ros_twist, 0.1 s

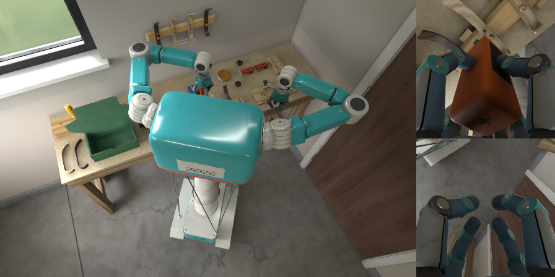R 307 -282 247, 0 0 -100, 29 -96 0, 24, tips 0 -18 123, 19 0 123, 0 19 123, -18 0 124. L 347 92 209, -1 0 -100, 57 -82 0, 34, tips 0 23 122, 24 0 122, 0 -25 122, -24 0 122. Base. Camera -547 -102 1363, 48 9 -88, 20 -98 1

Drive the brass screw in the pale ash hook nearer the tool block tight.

right_twist: {linear: {x: 0.000, y: 0.000, z: 0.000}, angular: {x: 0.00, y: 0.00, z: 0.00}}
right_gripper: {position: 0.024}
right_thumb: {thumb_x: 0.000, thumb_y: 0.000, thumb_z: 0.000}
right_index: {index_x: 0.000, index_y: 0.000, index_z: 0.000}
right_middle: {middle_x: 0.000, middle_y: 0.000, middle_z: 0.000}
right_ring: {ring_x: 0.000, ring_y: 0.000, ring_z: 0.000}
left_twist: {linear: {x: 0.000, y: 0.000, z: 0.000}, angular: {x: 0.00, y: 0.00, z: 0.00}}
left_gripper: {position: 0.020}
left_thumb: {thumb_x: 0.000, thumb_y: 0.000, thumb_z: 0.000}
left_index: {index_x: 0.000, index_y: 0.000, index_z: 0.000}
left_middle: {middle_x: 0.000, middle_y: 0.000, middle_z: 0.000}
left_ring: {ring_x: 0.000, ring_y: 0.000, ring_z: 0.000}
cmd_vel: {linear: {x: 0.000, y: 0.000}, angular: {z: 0.00}}
